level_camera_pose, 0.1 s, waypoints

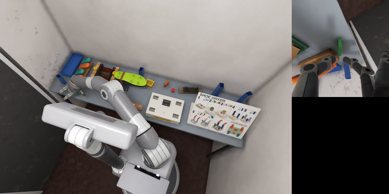R -584 1271 715, -38 86 33, -75 -9 -65, 20, tips 0 -26 175, 30 123 159, 0 18 176, -30 123 159. Base. Camera 1368, -1 90 44, 100 1 0
R354818429462586533425491435020t500500500i500500500m500500500r500500500 B500500500

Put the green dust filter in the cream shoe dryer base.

R354818429462586533425491435026t500499501i500503498m500506502r500503498
